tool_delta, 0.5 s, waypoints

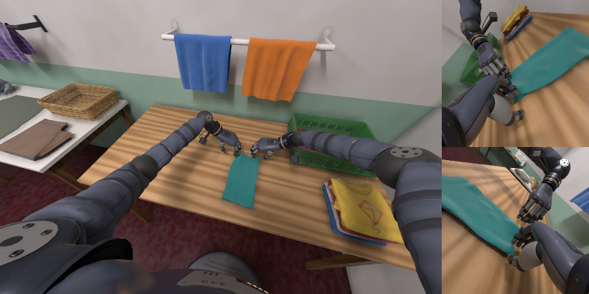R 192 591 461, -17 98 12, -96 -19 22, 25, tips 15 27 124, 21 67 125, 4 67 125, -13 66 122, -28 68 109. L 45 577 483, 9 100 5, -97 7 23, 34, tips 15 -22 124, 21 -71 125, 4 -72 125, -12 -72 122, -28 -74 109. Base. Head 14 48. Camera 626, 0 74 67, 100 0 0

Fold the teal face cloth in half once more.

R500489492500500500503t500498500i500501500m500501500r500503500l501503500 L500500500500500500499t500500500i500499500m500500500r500499500l500500500 B500500500 E499500
